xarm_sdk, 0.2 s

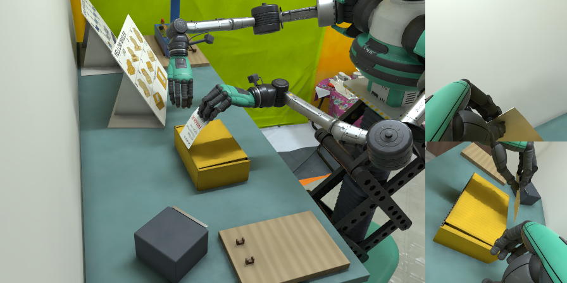R 619 -166 126, 0 3 -100, 11 99 3, 36, tips 14 22 125, 21 72 126, 4 72 125, -13 73 122, -27 75 109. L 611 9 176, 77 1 -63, -63 -10 -77, 0, tips 15 -42 123, 21 -53 125, 4 -54 124, -13 -53 121, -28 -52 109. Base. Camera 866 865 689, -26 -79 -56, -96 29 4
right.set_servo_cartesian([619.5, -165.6, 126.5, 178.2, -0.3, 173.9])
right.set_gripper_position(315)
right.move_thumb(14.5, 21.7, 124.6)
right.move_index(20.7, 72.3, 125.6)
right.move_middle(4.4, 72.4, 125.4)
right.move_ring(-12.7, 72.7, 121.5)
right.move_little(-27.4, 74.8, 109.3)
left.set_servo_cartesian([610.6, 9.0, 175.6, -129.4, -4.0, -86.2])
left.set_gripper_position(0)
left.move_thumb(15.3, -42.4, 123.1)
left.move_index(20.8, -53.2, 125.2)
left.move_middle(4.4, -54.0, 124.3)
left.move_ring(-12.7, -52.6, 120.8)
left.move_little(-27.7, -51.9, 109.2)
base.move(0.0, 0.0, 0.0)

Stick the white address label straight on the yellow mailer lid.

right.set_servo_cartesian([619.5, -165.3, 126.3, 178.3, -0.3, 173.9])
right.move_thumb(14.6, 21.5, 124.6)
right.move_index(20.7, 72.4, 125.6)
right.move_middle(4.4, 72.5, 125.4)
right.move_ring(-12.7, 72.4, 121.6)
right.move_little(-27.4, 74.7, 109.3)
left.set_servo_cartesian([586.3, -17.3, 172.0, -129.8, -4.3, -89.0])
left.move_thumb(15.4, -50.6, 120.1)
left.move_index(20.5, -46.3, 122.6)
left.move_middle(4.5, -50.3, 122.6)
left.move_ring(-12.6, -52.6, 120.8)
left.move_little(-27.8, -52.3, 109.2)
